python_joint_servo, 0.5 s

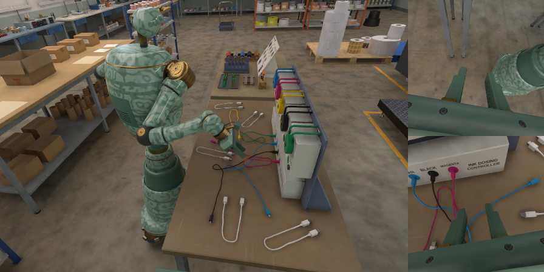R joints -50 -5 82 136 77 -79 26, 27 -590 1022, 38 -54 -75, -82 -57 0, 32. L joints -15 65 10 101 129 -84 -51, 359 393 964, 21 -64 -74, -95 -32 1, 32. Torso joints 409. Base. Camera -650 -987 1674, 60 55 -58, 64 -76 -5
right.servo_j([-0.871, -0.083, 1.438, 2.379, 1.342, -1.383, 0.454])
right.gripper.move(0.032)
left.servo_j([-0.267, 1.128, 0.181, 1.763, 2.253, -1.459, -0.883])
left.gripper.move(0.032)
torso.move(0.409)
base.move(0.000, 0.000, 0.000)

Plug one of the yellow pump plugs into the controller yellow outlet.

right.servo_j([-0.871, -0.081, 1.438, 2.375, 1.342, -1.382, 0.452])
left.servo_j([-0.269, 1.129, 0.182, 1.766, 2.251, -1.458, -0.881])
base.move(-0.007, -0.025, -0.125)
